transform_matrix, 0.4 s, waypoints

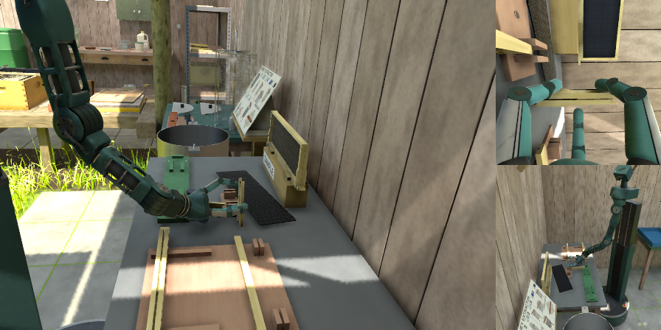R 444 -271 72, 92 -39 3, -22 -45 86, 61, tips 0 -39 153, 34 19 153, -33 19 153. Base. Camera -162 -922 554, 65 66 -38, 73 -68 5
matrix: 0.325 -0.216 0.921 0.444 0.801 -0.454 -0.390 -0.271 0.502 0.864 0.026 0.072; gripper: 0.061; thumb: 0.000 -0.039 0.153; index: 0.034 0.019 0.153; middle: -0.033 0.019 0.153
base: 0.000 0.000 0.000

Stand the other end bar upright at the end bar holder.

matrix: 0.306 -0.111 0.946 0.417 0.853 -0.409 -0.324 -0.248 0.423 0.906 -0.031 0.079; index: 0.034 0.020 0.153; middle: -0.033 0.019 0.152
